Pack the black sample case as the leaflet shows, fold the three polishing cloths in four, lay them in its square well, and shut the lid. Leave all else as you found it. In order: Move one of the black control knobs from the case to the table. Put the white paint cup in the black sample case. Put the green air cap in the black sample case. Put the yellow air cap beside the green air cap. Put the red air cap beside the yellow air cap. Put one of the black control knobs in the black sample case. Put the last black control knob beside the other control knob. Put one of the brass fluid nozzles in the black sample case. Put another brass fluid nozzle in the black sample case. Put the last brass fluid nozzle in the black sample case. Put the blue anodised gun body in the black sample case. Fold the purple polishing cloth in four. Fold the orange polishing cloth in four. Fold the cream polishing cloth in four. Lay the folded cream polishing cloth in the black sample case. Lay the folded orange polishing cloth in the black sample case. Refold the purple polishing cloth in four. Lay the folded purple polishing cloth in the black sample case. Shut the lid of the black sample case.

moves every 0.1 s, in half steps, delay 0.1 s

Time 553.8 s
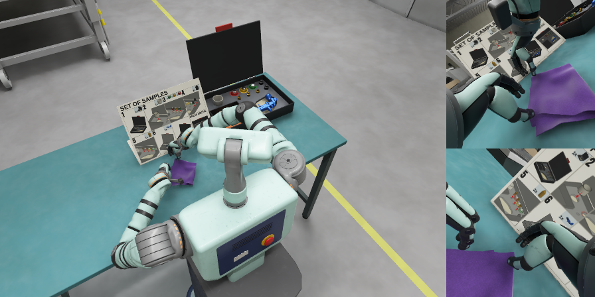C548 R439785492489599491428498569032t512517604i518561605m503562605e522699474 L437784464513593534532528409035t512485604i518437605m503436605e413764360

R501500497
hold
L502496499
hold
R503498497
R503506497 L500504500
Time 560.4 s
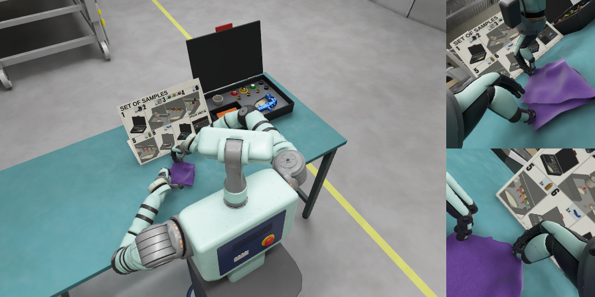C548 R441790489488599491428498569000t513535603i517547605m503548605e524704475 L437788461514593533532528409037t514487604i518437605m503436605e413765355

L499504484
L499502484t496505500
L498502482
L498504482
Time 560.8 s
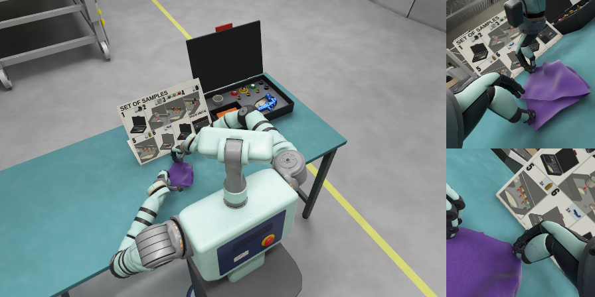C548 R441790489489599491428498569000t513535603i517547605m503548605e524704475 L436788458514593533532528409037t513487604i518437605m503436605e412765352

L498504482t497504500
L499504484
L499504484t498504500
L498504482
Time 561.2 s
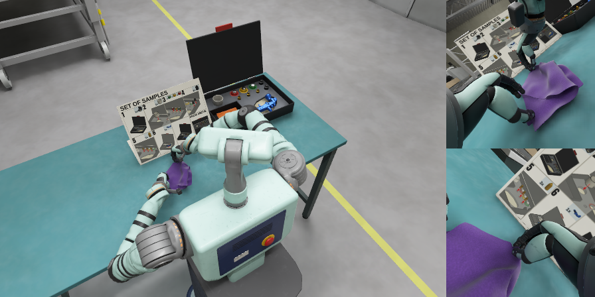C548 R441790489489599491428498569000t513535603i517547605m503548605e524704475 L435788454514593533532528409037t512486604i518437605m503436605e412765349

L498502482
L499502484
L499504485
Lt498504501
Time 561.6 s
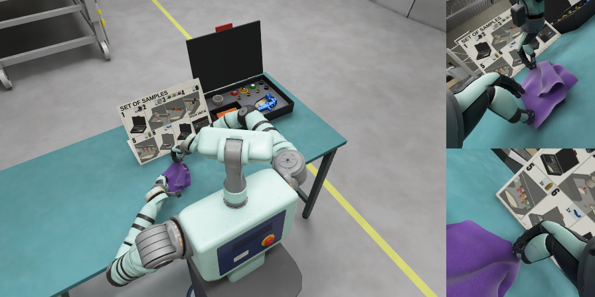C548 R441790489489599491428498569000t513535603i517547605m503548605e524704475 L435789451514593533532528409036t512485604i518437605m503436605e411765346

hold
L499502498
Lt498506501
hold
L503504495
L505504490t498507500
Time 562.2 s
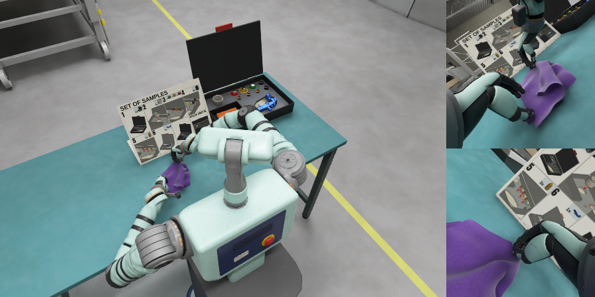C548 R441790489489599491428498569000t513535603i517547605m503548605e524704475 L435789450514593533532528409035t513484605i518437605m503436605e411765345

L508504487
L508502487
L510502486
L510502486t499508500
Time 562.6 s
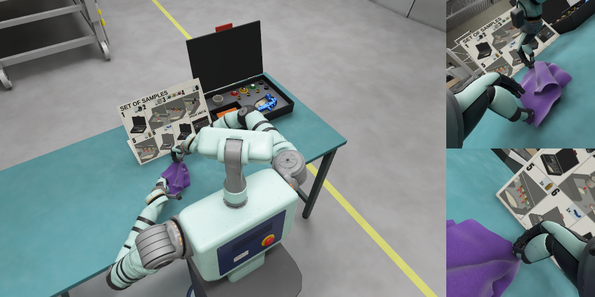C548 R441790489489599491428498569000t513535603i517547605m503548605e524704475 L436789448514593533532528409035t512484605i518437605m503436605e412766343

L510502486
L510502486
L510504486
L510504486t500505500
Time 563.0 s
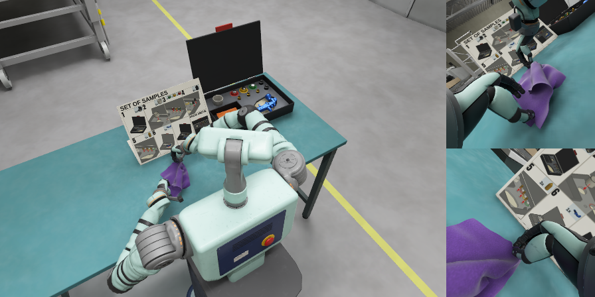C548 R441790489489599491428498569000t513535603i517547605m503548605e524704475 L438788445513593533532528409037t512486604i518437605m503436605e413767341

L509502489
L506502494
hold
Lt500504500
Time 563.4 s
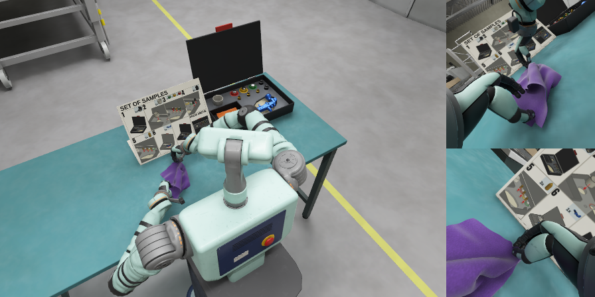C548 R441790489489599491428498569000t513535603i517547605m503548605e524704475 L439788443513593533532528409037t512486604i518437605m503436605e414767339

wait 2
R502496499498496501500 L501490497
R502494499496492501500 L501478497t500503501
R502492499496490501500 L500474500t500499501
R502494499497490503500m500499499 L499474504t500497500
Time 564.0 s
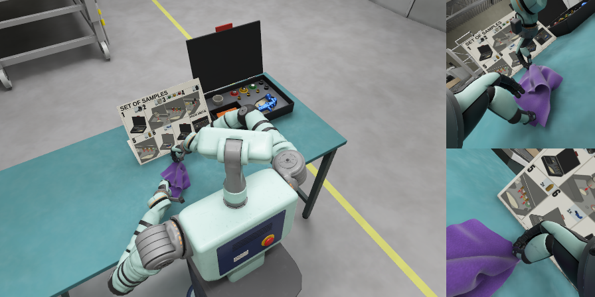C548 R441790489489599489425499566000t513535603i517547605m503548605e524704475 L439786443513593533532528409040t512490605i518437605m503436605e414767339

R502494499497490503500 L494478513494496500500t501496500i500502500m500501500
R502496499497488503500 L490484522485494499500t501491498i500506499m500503499
R502496499497488503500 L488488527480496498500t500497500i500501500m500501500
R501498497494488502500 L487488530481496500500t500493499i500503500m500502500
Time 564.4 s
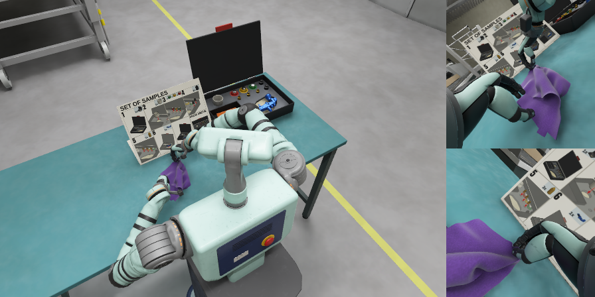C548 R441789490488598486420499560000t513535603i517547605m503548604e524702475 L438783446513595528534523409034t513485604i518439605m504438605e413767346

R503498497494488502500 L486490528481494500500t500502501i500497501m500499501
R503496497497490503500 L484490528482494497500t500502500i500498500
R502500493497488503500 L485490530483496499500i500498500m500499500
R501498497497490503500 L487492532481496500500t500501500m500501500
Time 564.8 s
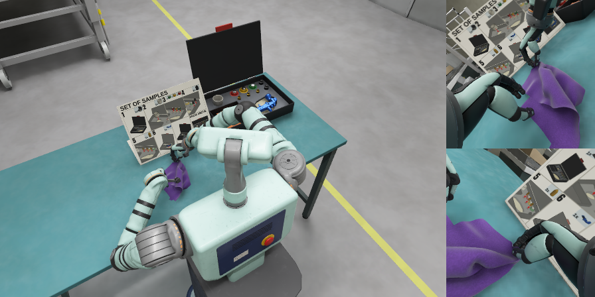C548 R441790489487597481415499552000t513535603i517547605m503548604e521698474 L434781453514598513538507408033t513483604i518438605m503438606e412764358

R503490501499494503500t500504499i500496499 L489498531480494498500
R504492499500498500500t500506498i500495498m500498500 L492502532480494498500
Rt500504499 L495504535481494500500t500499500i500501500
Rt500503499i500496499 L495506535479494501500t500498500
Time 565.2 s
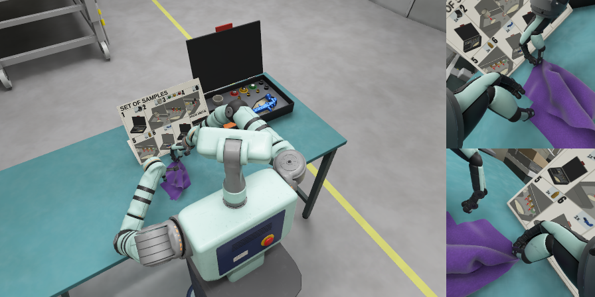C548 R441789490487597479413498549000t514535603i518547605m503548604e513692469 L431781459515599500541494409033t513484604i518438605m504439606e413760370

L494508534479494501500t500496500i500502500m500502500
R503498495t500504499 L495510529483496499500t500499500i500501500m500501500
L497512518489498499500
L500510506
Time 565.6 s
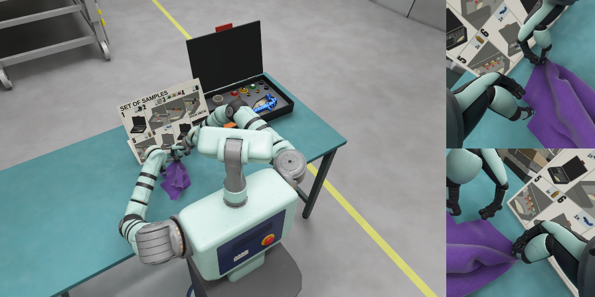C548 R441789490487597479413499549000t514535603i518547605m503547605e513693469 L430784467516598485544479413029t513481604i518440605m504440606e416755382

Ri500496498 L501508502
L501506497
hold
hold
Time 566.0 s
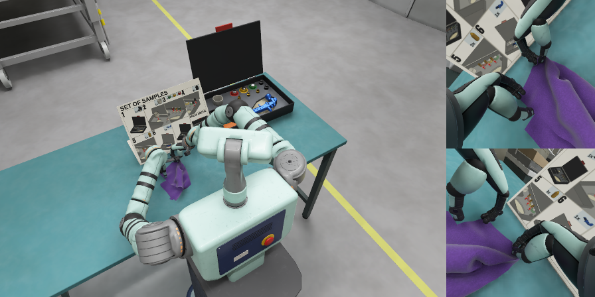C548 R441789490487597479413499549000t514535603i518547605m503547605e513693469 L429787468516597483545478413029t513482604i518440605m504440606e417755384

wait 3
R504498494
hold
hold
R503496495
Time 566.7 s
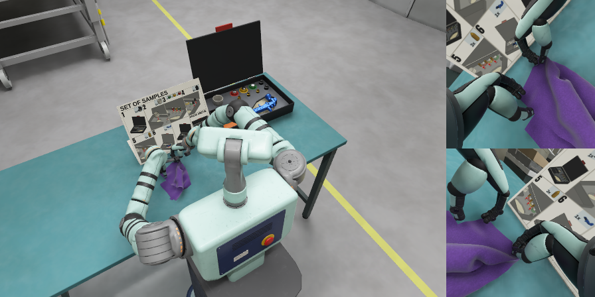C548 R441789490487597479413499549000t514535603i518547605m503547605e513693469 L429787468516597484545478413029t513482604i518440605m504440606e417755383

hold
hold
hold
L497500503
